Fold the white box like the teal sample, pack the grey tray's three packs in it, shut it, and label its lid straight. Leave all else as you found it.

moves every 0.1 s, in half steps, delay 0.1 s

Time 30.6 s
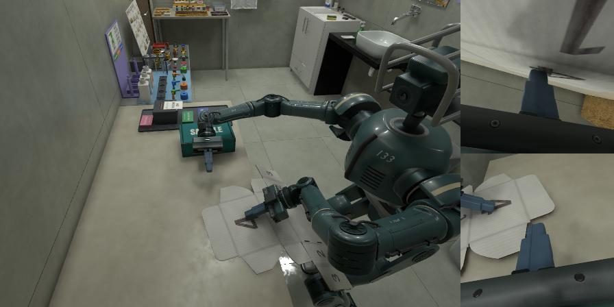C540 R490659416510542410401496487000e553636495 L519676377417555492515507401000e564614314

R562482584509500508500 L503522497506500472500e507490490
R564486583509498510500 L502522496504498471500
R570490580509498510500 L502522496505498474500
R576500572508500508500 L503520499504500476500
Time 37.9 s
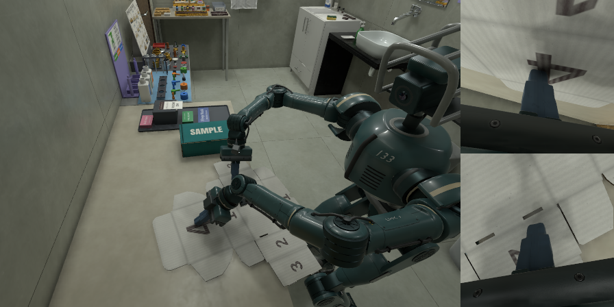C540 R509675415496591459402490486000e554629499 L478677370434575494518509402000e562617319

hold
R500502500
hold
R498510499 L496512498
R497518501 L496514498
R497522501 L498516499
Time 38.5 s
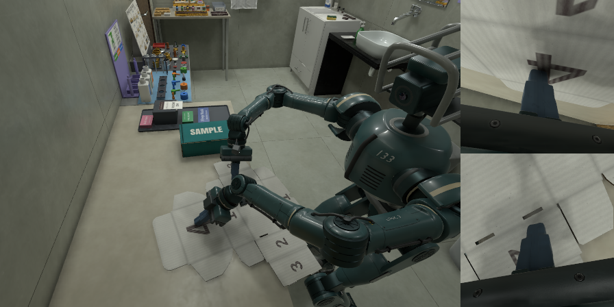C540 R509677415496591459402490486000e554630499 L478677370434575494518509402000e562617319

R498520499 L497518501
R500514500 L491518505
R501508498 L482518512
L475518517
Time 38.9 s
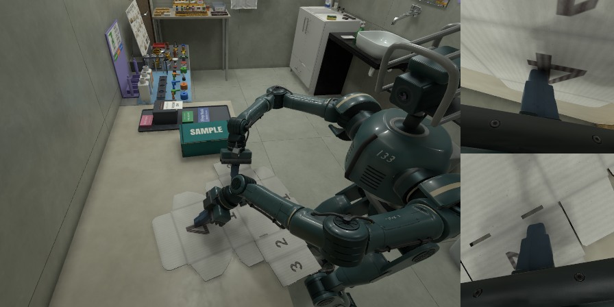C540 R509679415496591458402489486000e554631499 L477677371433574494518509402000e561617321

R503506497 L473518521
L473518523
R503506497 L474520526501502498500
R503506497 L475520526
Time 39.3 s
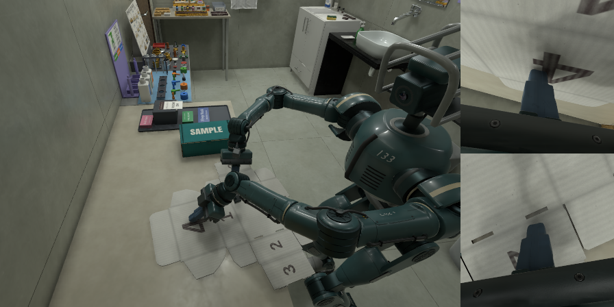C540 R509679415496591458402489486000e554631499 L471677375433574493518508402000e559619327

L475520528
R502506496 L477520527
L483520525
L489520519
